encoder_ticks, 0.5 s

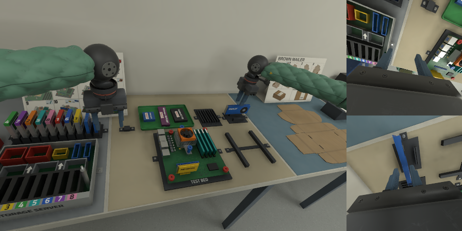R joints 87 53 -87 94 -92 90 -47, 835 -351 906, 0 0 -100, -100 3 0, 29. L joints 110 63 -106 123 98 -86 -115, 633 302 982, 0 0 -100, 11 -99 0, 60. Torso joints 588. Base. Camera 208 247 1380, 72 -27 -64, -23 -96 14
3037,2652,1054,3122,999,3069,1514,29,3299,2766,838,3453,3162,1067,739,60,588,0,0,2048

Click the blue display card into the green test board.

3017,2652,1048,3122,986,3050,1494,29,3299,2767,838,3453,3162,1067,739,60,588,0,0,2048
